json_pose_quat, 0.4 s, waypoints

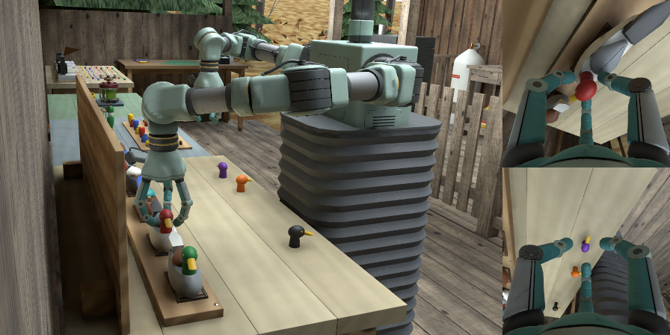R 341 -362 183, 0 0 -100, -99 13 0, 47, tips 0 -31 147, 27 16 147, -27 16 147. L 614 233 94, -1 0 -100, -34 -94 1, 41, tips 0 28 146, 24 -14 146, -26 -15 146. Base. Camera 829 1241 507, -36 -89 -28, -93 36 4
{"right": {"position": [0.341, -0.362, 0.183], "rotation": [0.000, -0.660, 0.752, 0.001], "gripper": 0.047, "thumb": [0.000, -0.031, 0.147], "index": [0.027, 0.016, 0.147], "middle": [-0.027, 0.016, 0.147]}, "left": {"position": [0.614, 0.233, 0.094], "rotation": [0.003, 0.985, -0.172, -0.006], "gripper": 0.041, "thumb": [0.000, 0.028, 0.146], "index": [0.024, -0.014, 0.146], "middle": [-0.026, -0.015, 0.146]}, "base": [0.000, 0.000, 0.000]}

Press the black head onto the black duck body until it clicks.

{"right": {"position": [0.340, -0.362, 0.183], "thumb": [0.000, -0.032, 0.147]}, "left": {"position": [0.613, 0.233, 0.130], "gripper": 0.044, "thumb": [0.000, 0.031, 0.146], "index": [0.026, -0.015, 0.146], "middle": [-0.027, -0.016, 0.146]}}
